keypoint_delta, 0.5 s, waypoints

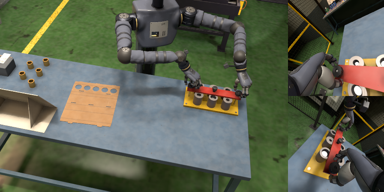R 361 1254 1314, -1 100 0, 94 1 -35, 50, tips 15 14 124, 24 79 125, 6 79 125, -10 40 65, -22 39 59. L 645 1251 1260, 0 100 0, -39 0 92, 51, tips 15 -14 125, 24 -80 126, 6 -80 125, -10 -40 66, -21 -39 59. Base. Camera 1371, 4 72 69, 100 -5 0

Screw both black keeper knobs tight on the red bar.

R500499499501501441502501560t500500500i500500500m500501500r500500501l500500501 L501500499460500459539500544t500500500i500500500m500500501r500500500l500500500 B500500499
